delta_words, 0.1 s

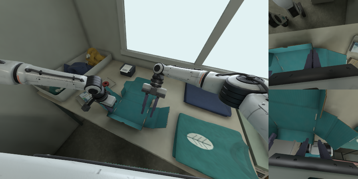R 74 486 243, -26 76 -60, 92 0 -39, 42. L -153 518 282, 4 99 10, -92 0 39, 2. Base. Head 7 49. Camera 580, 0 75 66, 100 0 0

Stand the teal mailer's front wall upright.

R right 16 up 24 away 39 tipaway 8 tipright 4 L right 2 down 2 away 6 tipnear 5 tipleft 2 close 1 B500500500 E500499
